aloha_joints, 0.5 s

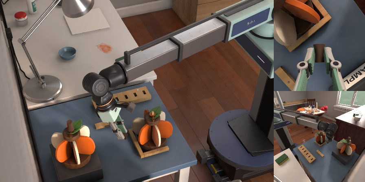R joints -16 90 213 214 17 -103 55, 835 300 79, -29 22 -93, 60 80 0, 19. Torso joints 615. Base. Camera 1128 1289 1217, -25 -70 -67, -94 34 -1
[-0.286, 1.578, 0.213, 0.214, 0.305, -1.797, 0.966, 0.19, 0.615, 0.000, 0.000, 0.000]

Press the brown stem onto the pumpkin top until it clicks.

[-0.384, 1.655, 0.175, 0.176, -0.009, -1.652, 0.815, 0.00, 0.615, 0.000, 0.000, 0.000]
